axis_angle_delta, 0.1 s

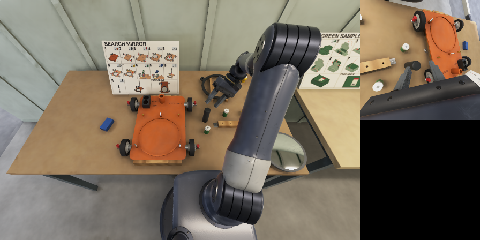R 477 -5 146, -33 53 -78, -5 81 58, 48. Base. Head 0 57. Camera 11 153 716, 54 0 -84, 0 -100 0

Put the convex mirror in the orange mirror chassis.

position: -1.1 -6.0 0.0; rotation: 0.50 0.05 -0.86 11.0; gripper: 5.3
base: 0.0 0.0 0.0
